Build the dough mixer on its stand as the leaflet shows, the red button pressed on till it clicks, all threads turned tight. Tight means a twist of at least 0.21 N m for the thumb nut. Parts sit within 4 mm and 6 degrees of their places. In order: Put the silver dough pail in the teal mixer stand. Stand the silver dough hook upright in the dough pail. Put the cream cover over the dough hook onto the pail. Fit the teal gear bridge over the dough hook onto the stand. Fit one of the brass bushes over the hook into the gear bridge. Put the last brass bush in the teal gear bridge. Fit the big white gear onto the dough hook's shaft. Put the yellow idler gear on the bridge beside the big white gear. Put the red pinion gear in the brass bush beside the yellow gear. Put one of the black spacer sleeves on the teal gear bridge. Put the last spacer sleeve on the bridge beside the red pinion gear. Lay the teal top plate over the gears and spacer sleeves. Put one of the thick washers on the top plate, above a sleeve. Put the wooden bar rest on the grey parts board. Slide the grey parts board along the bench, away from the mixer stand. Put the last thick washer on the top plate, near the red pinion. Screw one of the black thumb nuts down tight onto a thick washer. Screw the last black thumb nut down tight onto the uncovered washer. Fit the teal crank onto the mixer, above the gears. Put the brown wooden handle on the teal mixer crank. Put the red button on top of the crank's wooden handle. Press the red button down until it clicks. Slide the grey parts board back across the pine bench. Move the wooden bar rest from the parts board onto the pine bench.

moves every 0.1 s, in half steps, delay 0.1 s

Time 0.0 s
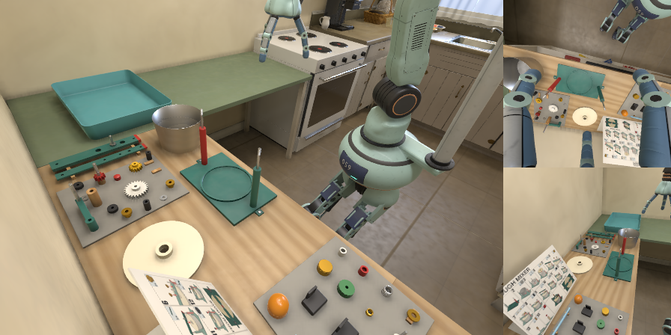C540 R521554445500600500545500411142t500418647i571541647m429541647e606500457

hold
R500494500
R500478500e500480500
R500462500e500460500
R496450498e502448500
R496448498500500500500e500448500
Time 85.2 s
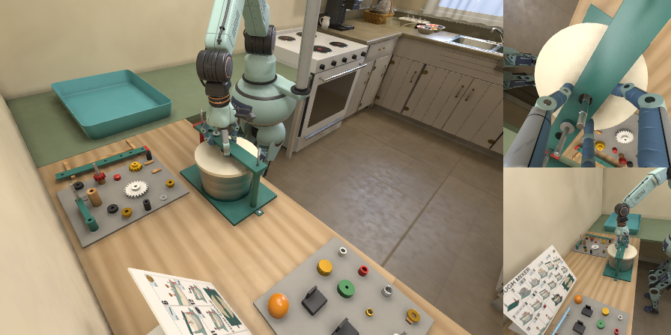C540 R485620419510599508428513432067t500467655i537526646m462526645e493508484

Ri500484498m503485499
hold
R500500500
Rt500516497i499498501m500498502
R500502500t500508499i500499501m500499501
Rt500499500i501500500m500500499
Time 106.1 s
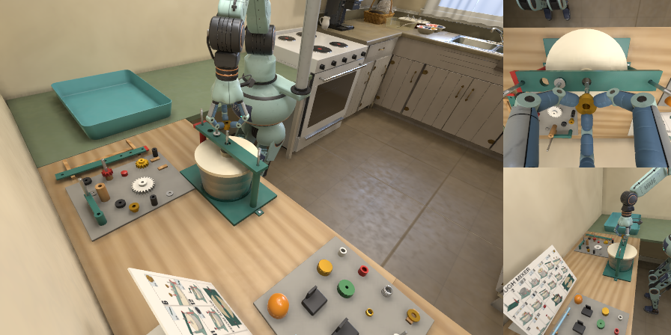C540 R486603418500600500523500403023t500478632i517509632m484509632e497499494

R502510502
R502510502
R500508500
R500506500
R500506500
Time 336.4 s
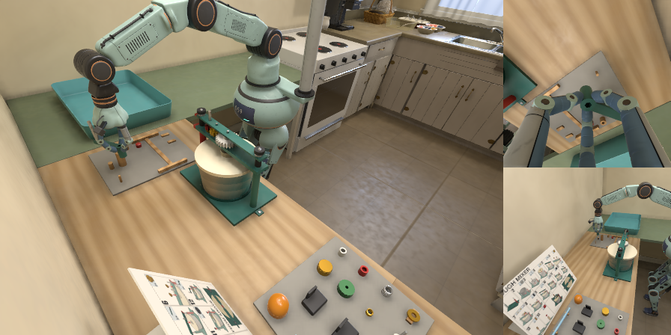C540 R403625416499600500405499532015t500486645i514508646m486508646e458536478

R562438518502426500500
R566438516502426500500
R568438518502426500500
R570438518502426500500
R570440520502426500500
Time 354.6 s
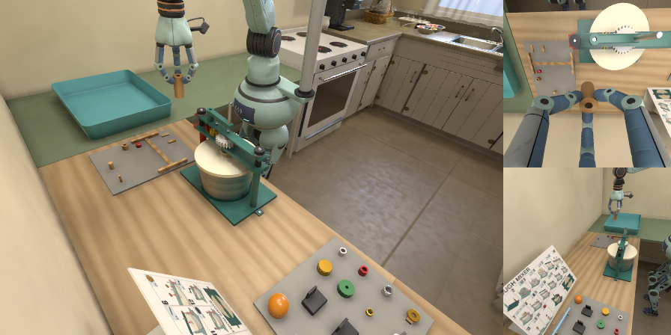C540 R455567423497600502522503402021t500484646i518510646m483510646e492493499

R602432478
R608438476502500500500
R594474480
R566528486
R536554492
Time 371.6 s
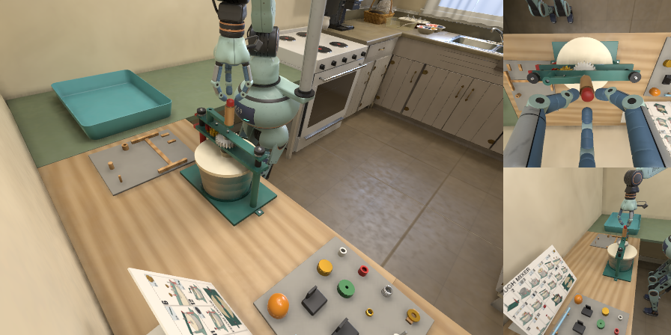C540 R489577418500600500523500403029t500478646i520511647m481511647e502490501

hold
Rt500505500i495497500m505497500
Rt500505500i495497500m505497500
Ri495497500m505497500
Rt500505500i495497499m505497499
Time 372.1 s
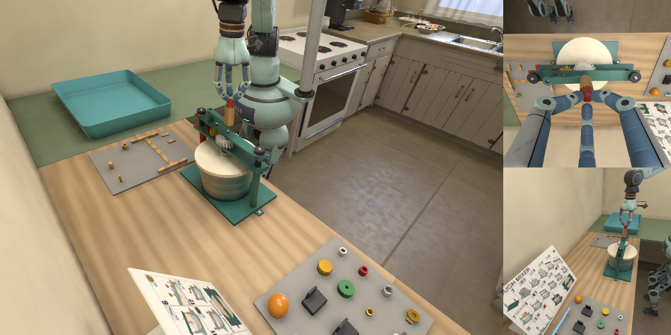C540 R489577418500600500523500403010t500487646i512506647m489506647e502490501

Rt500505500i495497499m505497499
Ri495497500m505497500
Rt500505500i496498500
Rt500505500i496498500m504498500
Rt500504498i494497497m506497497
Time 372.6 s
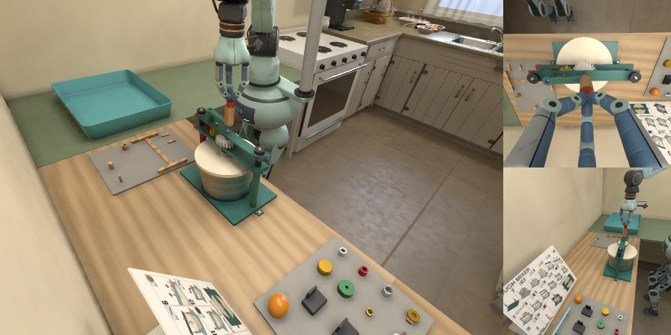C540 R489577418500600500523500403000t500491647i507504647m493504648e502490501

Rt500505497i493496496m507496496
Ri493496496
Rt500505498
hold
R500506500
R500512500
R500514502
R500516502
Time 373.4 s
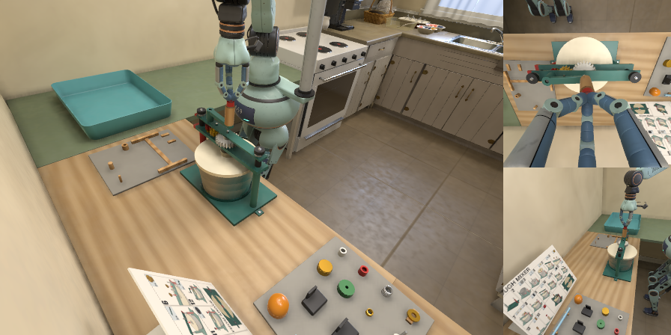C540 R489577418500600499523499403000t500492647i506503647m494503647e502490500

R500518502
R498520500i494496497m505496497
R498520502t500504498
R498520502
R496522502
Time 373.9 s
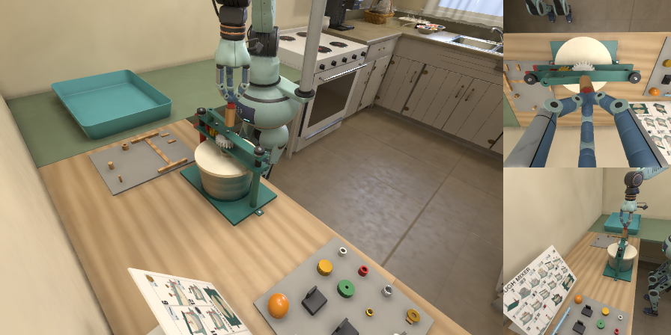C540 R489578418500600499523499403000t500492647i507503647m494503646e502490500

R496522502
R496522504
Ri495497498
hold
Ri495497498m504497498
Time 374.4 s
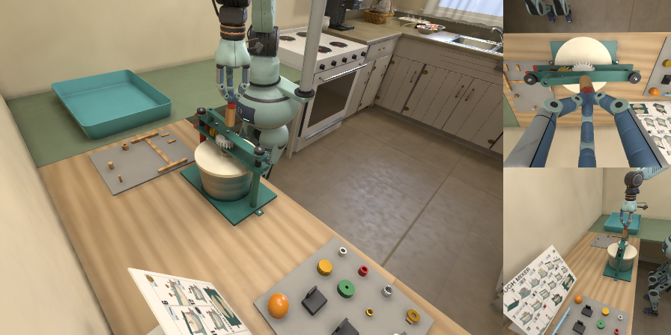C540 R489578418500600499523499403000t500492647i507503646m495503646e502490500

Rt500510494i488493493m511493493
Rt500523484i472484477m527484477
Rt500534473i461478459m538478459
Rt500534472i460478456m539477457
R498516500t500532475i462480461m536479461
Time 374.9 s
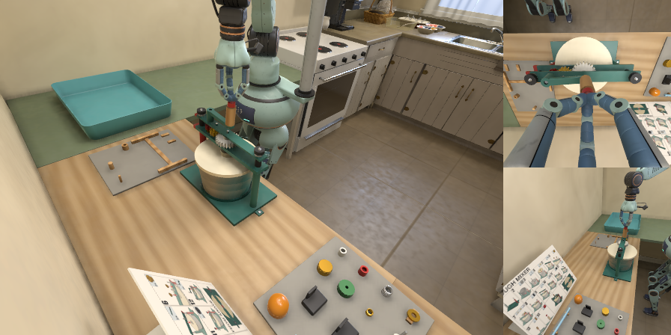C540 R489579418500600499523499403000t500494646i506502645m496503645e502490500

R498504500t500515488i478489482m520488482
R498482502t500488499i507506499m491505499
R500454502t500475501i522515502m476514502
R506434504t500476502i522515503m476514503
R514432512i518512503m481511503
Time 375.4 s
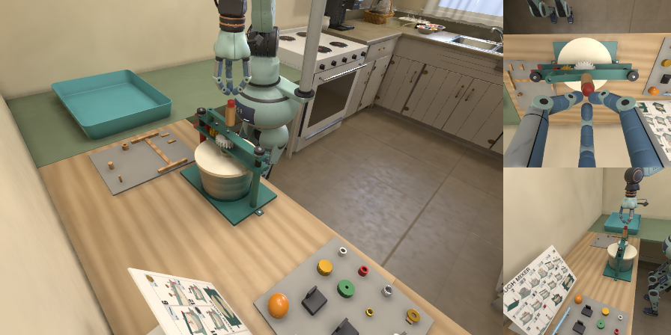C540 R489570419500600500522500403033t500474646i520512646m480512646e503489503

R522444518
R524470522
R520492520
hold
hold
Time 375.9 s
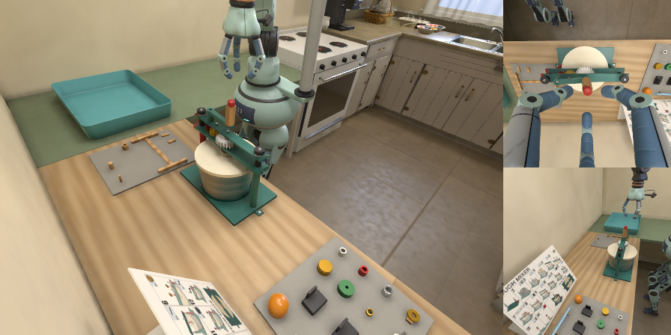C540 R494562423500600500523500403049t500467647i528517647m471516647e505486508

hold
hold
hold
Rt500517500i517509500m483510500
Rt500523497i521512501m479512501
Rt500531487i521511500m479512500
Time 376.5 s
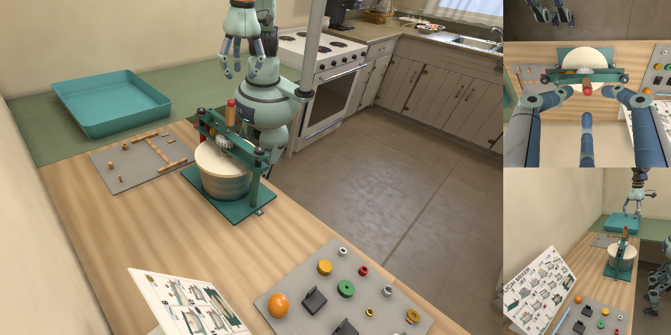C540 R494562423500600500523500403051t500470647i530518647m469518647e505486508

Rt500534475i514508499m486508499
Rt500530474
Rt500523477
Rt500518481
Rt500511487
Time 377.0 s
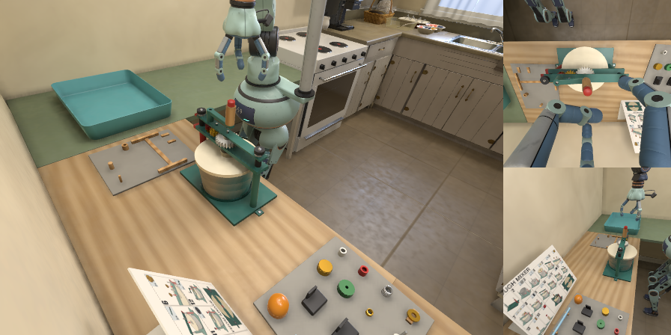C540 R494562423500600500523500403079t500520617i553530647m447530647e505486508

Rt500505489
Rt500501493
Rt500500494
hold
R502498500t500499497
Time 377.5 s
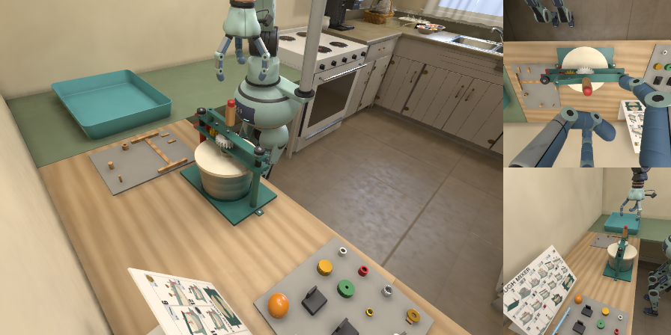C540 R494562423500600500523500403085t500528602i553531647m447531646e505486508

R502484500
R498470504500502500500
R484466518500512500500
R470474536500524500500t500500501
R454512556502532498500
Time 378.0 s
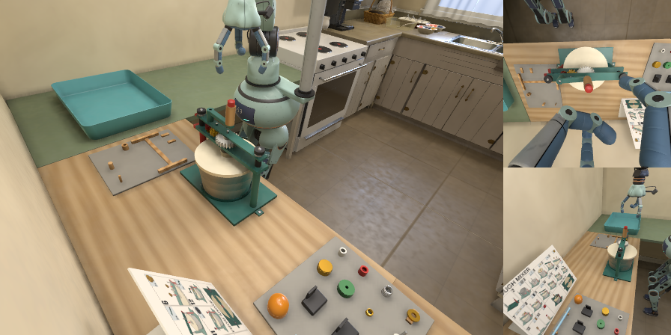C540 R493557425500600500519500402084t500527599i553531647m447531646e505485511

R442550570502538498500t500501502
R438572574502538500500
R440578574502534500500t500501502
R442580572502530500500
R442582570502528502500
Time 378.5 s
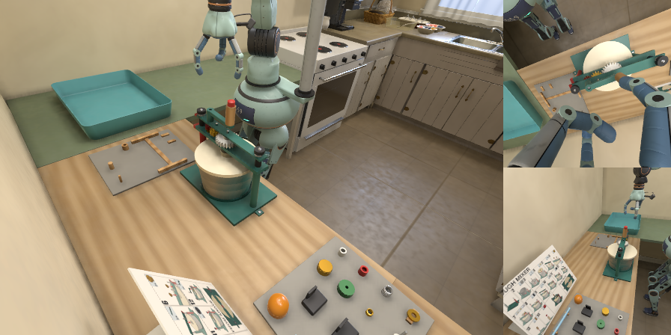C540 R477572445502600501483501401085t500528602i553531647m447531646e503482523

R444584568502528502500
R444586568500528500500t500500499
R446586568500528500500t500499498
R446586566502528502500
R446590566502528502500
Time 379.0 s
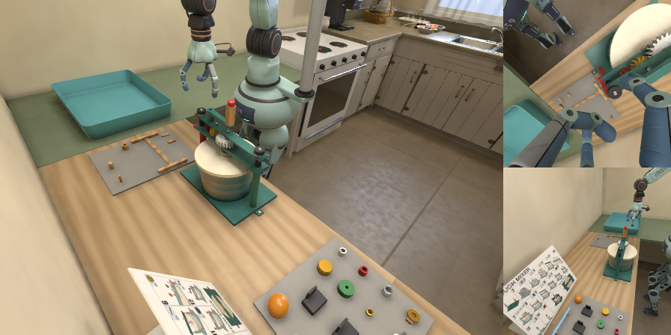C540 R463593462502600501460501408085t500528602i553531647m447531646e499483523

R448590564502528500500
R450592562502528500500t500500501
R452594556502528502500
R456602552502530502500
R464606544502528502500t500501501
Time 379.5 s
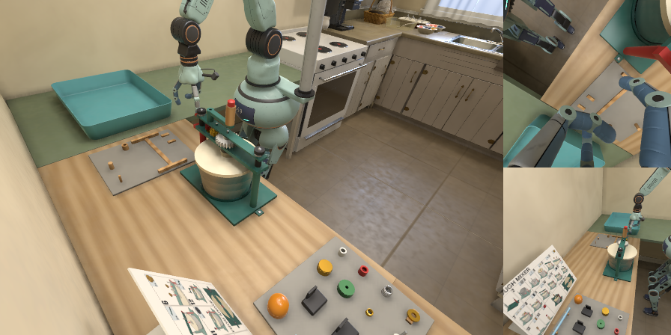C540 R449619479503600501437503423084t500528601i553531647m447531646e485488515

R476602528502520502500
R488590514500510502500
R496568506500504502500t500500499
R498544502t500499498
R500520498
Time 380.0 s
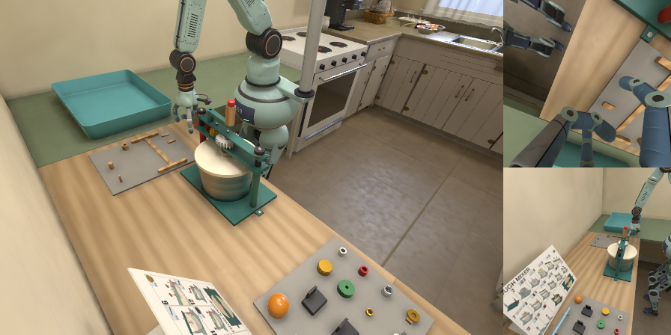C540 R443644487503600502425504434085t500529602i553531647m447531646e468501505

R500506498
R500500500
hold
Rt500500501
hold
Rt500501502
hold
R500502500
